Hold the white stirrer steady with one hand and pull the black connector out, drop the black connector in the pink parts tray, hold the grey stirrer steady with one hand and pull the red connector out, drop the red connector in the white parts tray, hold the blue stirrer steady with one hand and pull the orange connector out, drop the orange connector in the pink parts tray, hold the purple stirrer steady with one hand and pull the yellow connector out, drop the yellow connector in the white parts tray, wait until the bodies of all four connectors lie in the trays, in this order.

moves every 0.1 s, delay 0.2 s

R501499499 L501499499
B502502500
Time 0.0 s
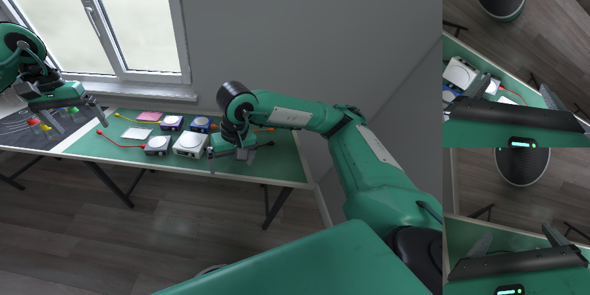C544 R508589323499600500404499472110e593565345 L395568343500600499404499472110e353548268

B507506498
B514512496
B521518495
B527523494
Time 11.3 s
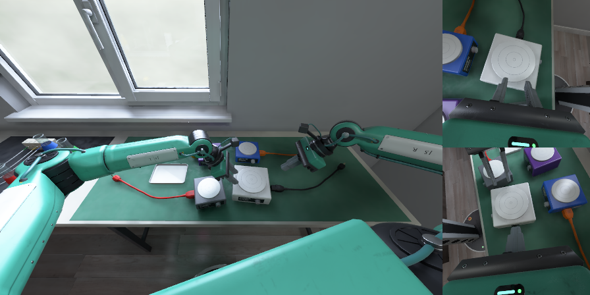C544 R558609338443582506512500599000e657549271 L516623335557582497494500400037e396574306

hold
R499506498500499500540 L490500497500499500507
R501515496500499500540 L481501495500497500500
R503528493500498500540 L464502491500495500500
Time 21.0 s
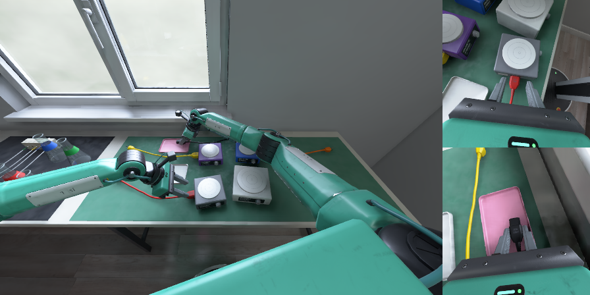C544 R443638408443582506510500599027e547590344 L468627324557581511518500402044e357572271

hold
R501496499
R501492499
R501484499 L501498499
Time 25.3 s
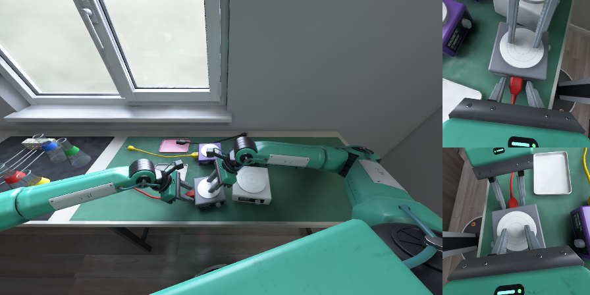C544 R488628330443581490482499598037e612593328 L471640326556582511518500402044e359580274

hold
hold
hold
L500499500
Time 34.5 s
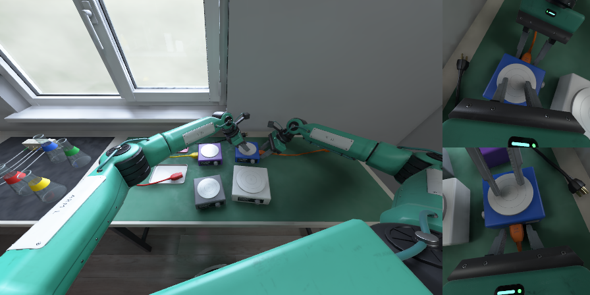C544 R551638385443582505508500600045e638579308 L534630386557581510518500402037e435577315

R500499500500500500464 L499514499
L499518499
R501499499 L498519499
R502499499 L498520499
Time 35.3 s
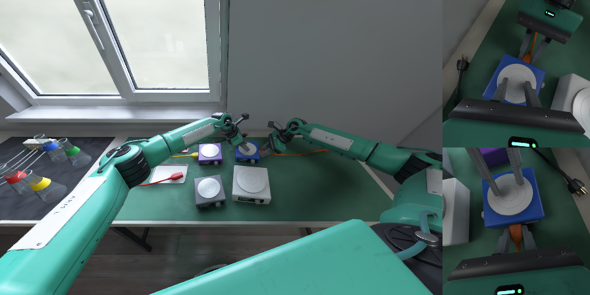C543 R552638386442581506509499600027e639579308 L534630386559580511518500402036e435578315

R524499497
R522499497
R511499499 L495520499
R503500501
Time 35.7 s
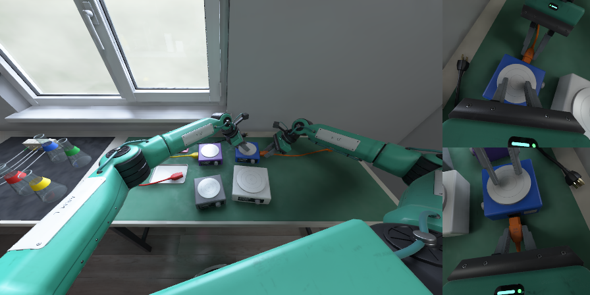C543 R558638385443582506509499600027e641577305 L533630387559580511518500402036e434579316

R501500501
hold
hold
hold
hold
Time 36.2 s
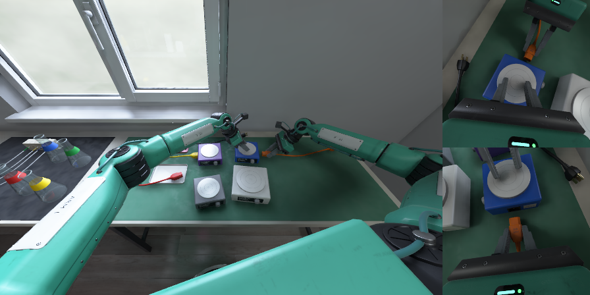C543 R560638385443582505508499600027e641577305 L533630387559580511518500402036e434579316

R499499501
R499500502
L495520499499500504500
R499500501
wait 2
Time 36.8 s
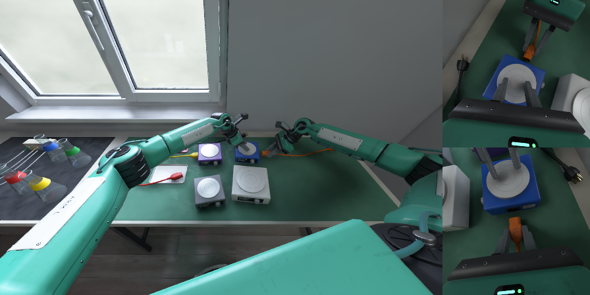C543 R560638385443582505508499600027e641577305 L533630387559580511518500402036e434579316

R499495501 L495516499
R499488501 L495510499
R499476500 L494498499
R499466499 L491486498
R498456499 L484476494
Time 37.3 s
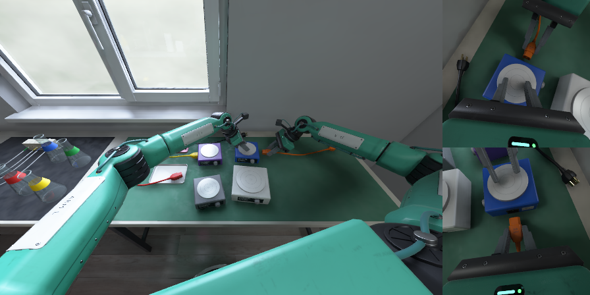C544 R559633385443582505508500600027e641575304 L532630386558581510517500402037e433577315

R495451498 L475475489500501501500
R488450499 L463483486
R478451503 L455493484500502500500
R466452507499499500500e481497528 L449498484
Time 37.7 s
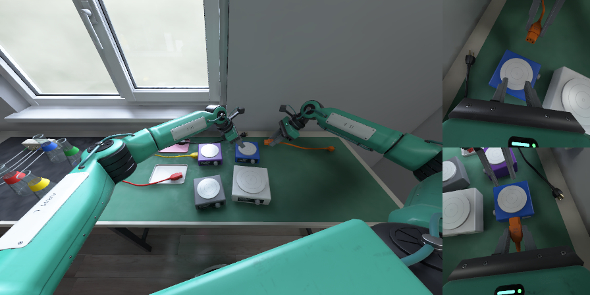C544 R557613385443582505508499600027e642571304 L522621383557582510517500401037e421573314

R458452509500498500500e474498535 L447500483500502500500
R453450510500498500500 L446500482
R452450511500498500500 L447499481500502500500
R451451513 L447499481
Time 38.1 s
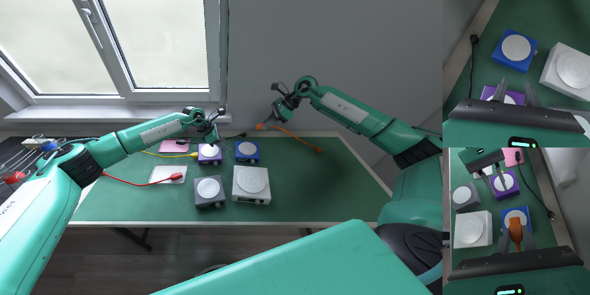C544 R541591388443582503506500600027e632570318 L500621376557582509515500401037e399573307

R452452515501498500500 L447500482499502500500e460499477
R451451515 L447500482499502500500
R451451515501498500500 L447500482500502500500
R452454515 L447500481500502500500
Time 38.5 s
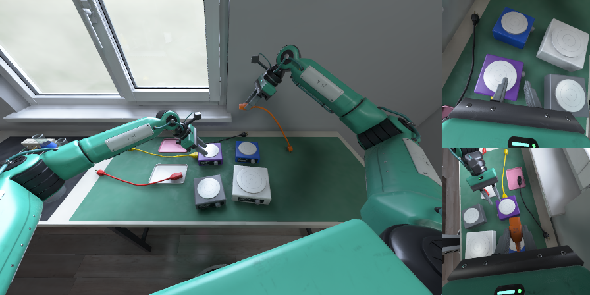C544 R521570395443582501503500600027e613564334 L478620368557582507513500401037e381572297

R452459515501499500500 L448500482500502500500
R452470513501499500500 L449500482500502500500
R452482511501498500500 L451500483500502500500
R452499509 L459500486
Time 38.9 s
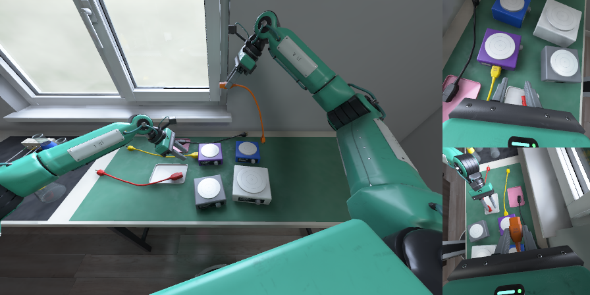C544 R500553402443582500500500600027e591554346 L455621361558582506510500401037e366573283

R453514508500499500500 L470500489
R456528508500498500500 L483499494500501501500
R459538507 L493499497
R461545502501499500500
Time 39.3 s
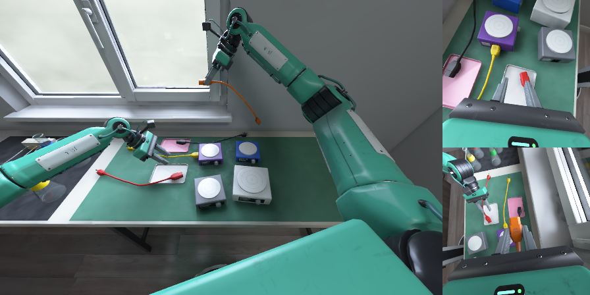C544 R479558406443582498497501600027e574553350 L442621357557582505509500400037e360573275

R463549498
R463549493
R462549490
R461549489
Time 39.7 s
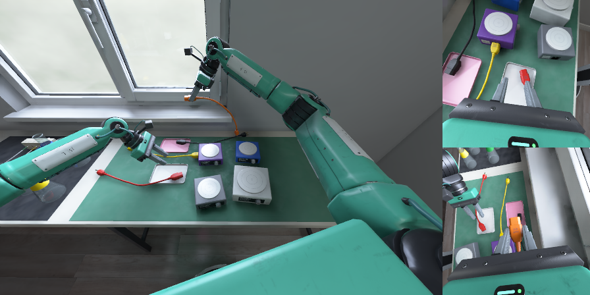C544 R462578406443582498496500600027e563562351 L441621357557582505508500400037e359573275

R460549489
R460548490
R460548492
R463548494
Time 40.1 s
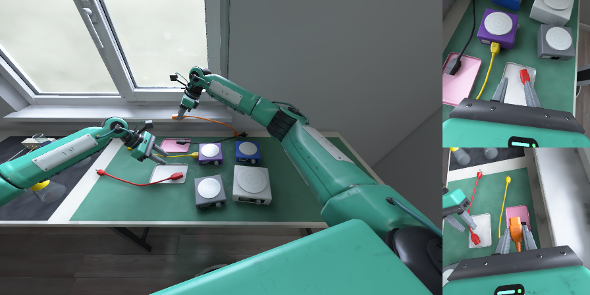C544 R444599402443582498497500600027e551571350 L441621357557582505508500400037e359573275

R467548496
R475548498
R483547498
R493543498 L501499499
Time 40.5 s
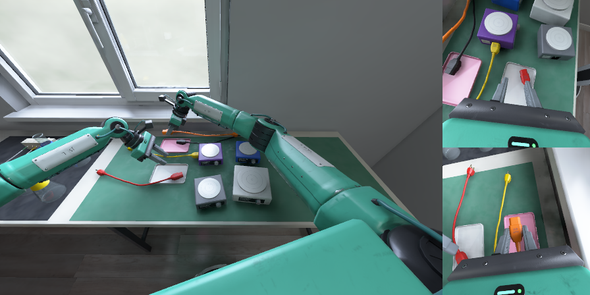C544 R429621400443582498497501600027e536580346 L441621357557582505508500400037e360573275

R499536499
R502525500
R502514499
R502506498
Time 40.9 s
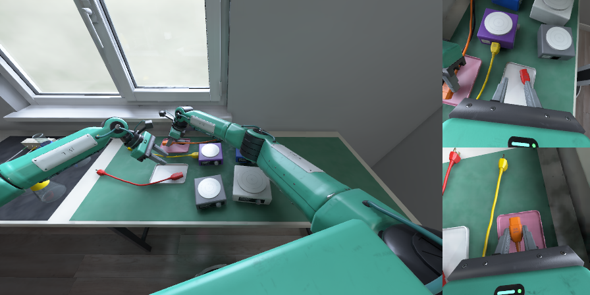C544 R427637400443582498497500600027e531586342 L441621357557582505508500400037e359573275

hold
hold
hold
hold
hold
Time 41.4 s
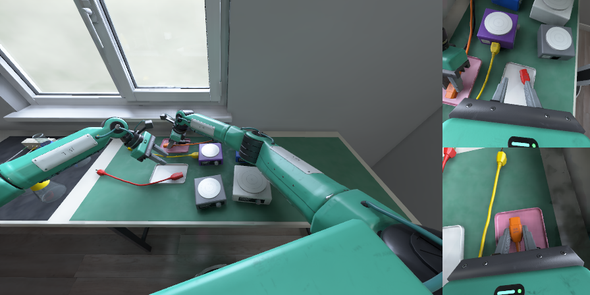C544 R427639400443582498497500600027e531587342 L441621357557582505508500400037e359573275

R503498498 L503499500
R504498497
hold
hold
hold
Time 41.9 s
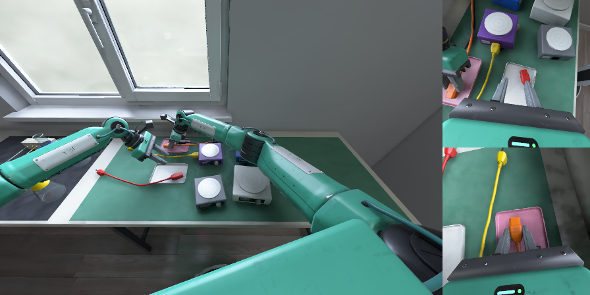C544 R427639400443582498497500600027e532587342 L442621357557582505508500400037e360573275

hold
R502498499500500501515 L502499499500500500507
R502498499500500501510
hold
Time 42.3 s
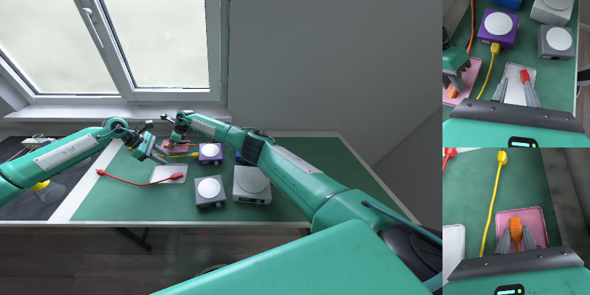C544 R428638400443582498497500600035e533588342 L442621357557582505508500400044e360573275

R501499499
R501497499
R501492499
R502484499
R502473499
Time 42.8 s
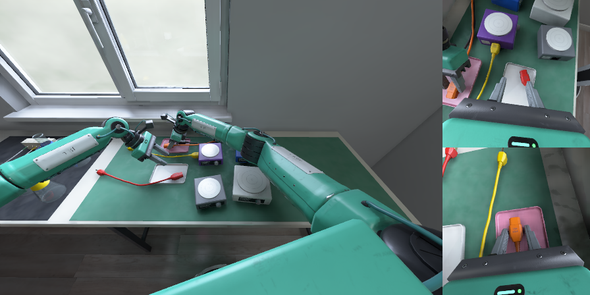C544 R428638400443582498497500600037e533587342 L442621357557582505508500400044e360573275

R506466497 L502499500
R516466494500499500500 L504500503
R530472491 L510501507
R546483486500499500500 L517502513
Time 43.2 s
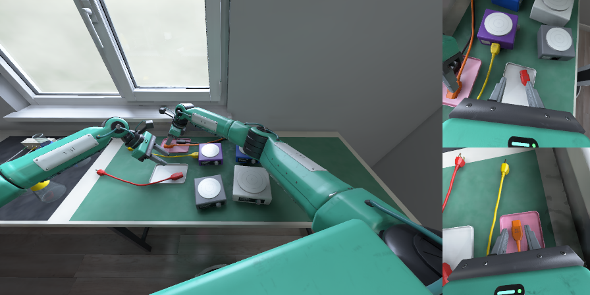C544 R429627399443582498497500600037e539582346 L442621357557582505508500400044e360574276

R557492483 L522503519e520500524
R563497481499498500500 L527505522500500500500
R564499480 L528505523
R564500479499498500500 L528506523
